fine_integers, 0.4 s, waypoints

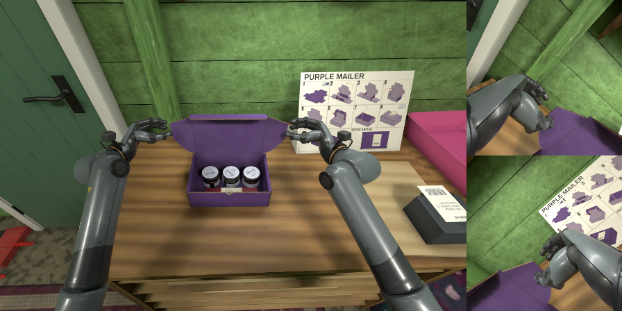R 644 -182 184, 49 85 -21, 87 -50 1, 36, tips 16 21 123, 26 73 124, 6 73 125, -13 40 67. L 643 213 183, 49 -85 -21, -86 -50 0, 35, tips 17 -21 123, 26 -73 125, 6 -73 124, -13 -40 67. Base. Head 0 45. Camera 131 0 580, 71 0 -71, 0 -100 0
64358,-18169,18422,-17751,-10347,-14333,3556,1624,2073,12324,2592,7308,12434,560,7250,12474,-1311,4026,6667,64314,21330,18327,17755,-10188,14382,3508,1657,-2127,12338,2587,-7267,12461,560,-7303,12432,-1309,-4010,6664,0,0,0,11,7846

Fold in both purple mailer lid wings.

64349,-15729,18384,-17748,-10349,-14333,3611,1630,2067,12325,2555,7314,12431,560,7243,12477,-1330,4024,6677,64346,18441,18325,17744,-10182,14390,3514,1654,-2117,12338,2593,-7315,12531,560,-7227,12441,-1310,-3999,6695,2,-8,3,14,7843
